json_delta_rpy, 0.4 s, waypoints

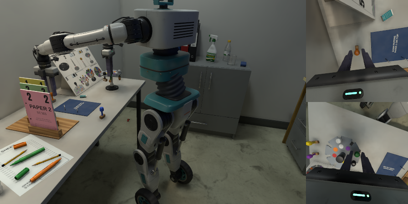R 444 89 894, 0 0 -100, -60 80 0, 32. L 555 451 820, 0 0 -100, -88 -48 0, 38. Base. Camera -627 837 1313, 60 -67 -44, -74 -68 2

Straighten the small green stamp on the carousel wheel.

{"right": {"position": {"x": 0.2, "y": -0.2, "z": 0.7}, "grip": 0.10}, "left": {"position": {"x": 0.0, "y": -0.1, "z": -0.2}}}
